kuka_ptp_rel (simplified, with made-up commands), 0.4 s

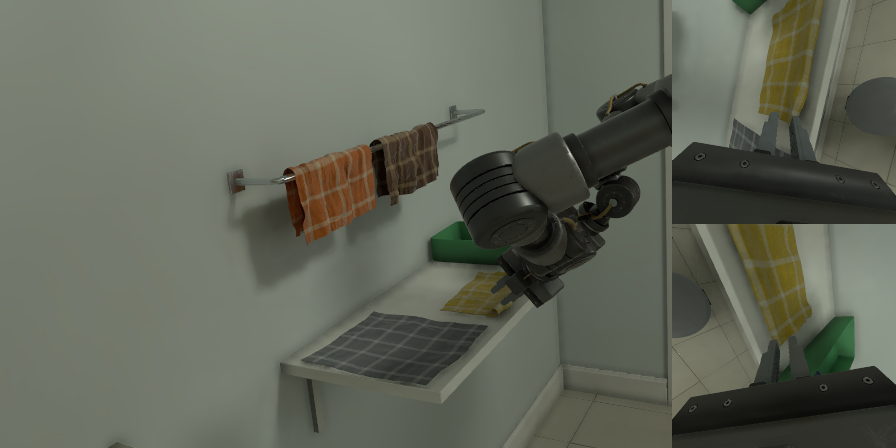R joints 69 22 -103 113 -81 -75 94, 530 -149 870, 75 0 -66, 66 -3 75, 14. L joints 69 30 -119 113 9 -58 17, 533 69 869, 71 -37 -60, -65 0 -76, 17. Torso joints 785. Base. Camera 41 1253 1339, 57 -79 -23, -82 -56 -12

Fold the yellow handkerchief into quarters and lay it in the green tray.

R: PTP_REL {A1 13.24, A2 -2.94, A3 -9.36, A4 1.82, A5 5.43, A6 16.97, A7 14.57}
R: GRIP(25.1)
L: PTP_REL {A1 3.09, A2 1.96, A3 4.54, A4 3.47, A5 -17.63, A6 1.15, A7 14.41}
SET_torso({t1 -2.7})
